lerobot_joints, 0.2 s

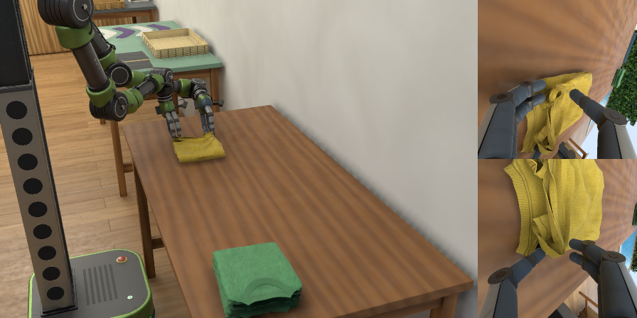R joints -48 15 81 -3 -94 135, 420 50 45, 9 -64 -76, -1 -77 64, 36, tips 0 -27 145, 12 26 147, -12 26 147. L joints 4 19 57 84 -93 76, 566 49 47, 0 -71 -71, 0 -71 71, 36, tips 0 28 146, 12 -26 147, -12 -26 147. Torso joints 671. Base. Camera 62 -1904 876, 27 86 -43, 95 -31 -3
{"right_j1.pos": -48.5, "right_j2.pos": 15.2, "right_j3.pos": 81.3, "right_j4.pos": -3.0, "right_j5.pos": -93.5, "right_j6.pos": 135.3, "right_grip.pos": 28, "right_thumb_x.pos": 0.0, "right_thumb_y.pos": -27.1, "right_thumb_z.pos": 145.5, "right_index_x.pos": 11.5, "right_index_y.pos": 26.0, "right_index_z.pos": 146.7, "right_middle_x.pos": -11.5, "right_middle_y.pos": 25.8, "right_middle_z.pos": 146.6, "left_j1.pos": 4.1, "left_j2.pos": 19.4, "left_j3.pos": 57.2, "left_j4.pos": 84.2, "left_j5.pos": -92.9, "left_j6.pos": 75.9, "left_grip.pos": 29, "left_thumb_x.pos": 0.0, "left_thumb_y.pos": 27.6, "left_thumb_z.pos": 145.6, "left_index_x.pos": 11.5, "left_index_y.pos": -25.9, "left_index_z.pos": 146.8, "left_middle_x.pos": -11.5, "left_middle_y.pos": -25.8, "left_middle_z.pos": 146.7, "t1.pos": 670.9, "forward.pos": 0.0, "left.pos": 0.0, "turn_left.pos": 0.0}

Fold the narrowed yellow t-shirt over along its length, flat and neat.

{"right_j1.pos": -48.9, "right_j2.pos": 15.8, "right_j3.pos": 80.7, "right_j4.pos": -3.0, "right_j5.pos": -93.5, "right_j6.pos": 135.7, "right_grip.pos": 29, "right_thumb_x.pos": 0.0, "right_thumb_y.pos": -27.8, "right_thumb_z.pos": 145.5, "right_index_x.pos": 11.5, "right_index_y.pos": 26.8, "right_index_z.pos": 146.6, "right_middle_x.pos": -11.5, "right_middle_y.pos": 26.6, "right_middle_z.pos": 146.3, "left_j1.pos": 4.8, "left_j2.pos": 19.5, "left_j3.pos": 57.4, "left_j4.pos": 84.0, "left_j5.pos": -93.6, "left_j6.pos": 76.1, "left_grip.pos": 30, "left_thumb_x.pos": 0.0, "left_thumb_y.pos": 28.3, "left_thumb_z.pos": 145.7, "left_index_x.pos": 11.5, "left_index_y.pos": -27.0, "left_index_z.pos": 146.9, "left_middle_x.pos": -11.5, "left_middle_y.pos": -26.0, "left_middle_z.pos": 146.6, "t1.pos": 670.9, "forward.pos": 0.0, "left.pos": 0.1, "turn_left.pos": 0.0}
